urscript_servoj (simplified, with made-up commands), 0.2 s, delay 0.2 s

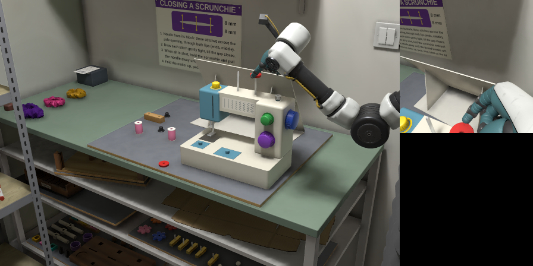R joints 34 7 97 -34 -94 95, 566 -393 1132, 64 -8 -76, -12 -99 0, 18, tips 16 23 124, 15 70 125, 6 44 68, -10 42 60, -21 40 55. Torso joints 431. Base. Camera 260 964 1570, 32 -85 -42, -94 -34 -2
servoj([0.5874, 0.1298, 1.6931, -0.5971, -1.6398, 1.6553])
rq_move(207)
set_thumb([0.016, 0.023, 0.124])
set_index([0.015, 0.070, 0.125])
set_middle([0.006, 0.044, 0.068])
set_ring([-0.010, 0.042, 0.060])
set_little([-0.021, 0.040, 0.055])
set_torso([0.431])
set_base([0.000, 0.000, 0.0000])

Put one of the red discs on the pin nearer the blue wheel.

servoj([0.5828, 0.1273, 1.6882, -0.5988, -1.6310, 1.6617])
rq_move(248)
set_thumb([0.016, 0.029, 0.123])
set_index([0.016, 0.064, 0.124])
set_base([0.000, 0.000, 0.0002])
